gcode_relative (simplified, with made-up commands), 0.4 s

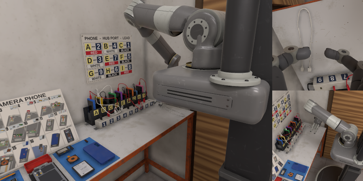R 432 -394 881, 1 0 -100, 25 97 0, 27, tips 0 -26 158, 30 125 157, 0 24 160, -30 125 157. Base. Camera -153 535 1267, 68 -68 -27, -72 -70 -4

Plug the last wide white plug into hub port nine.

G91 G1 X8.2 Y-4.3 Z-6.9 A0.0 B0.0 C-0.2 S26.7
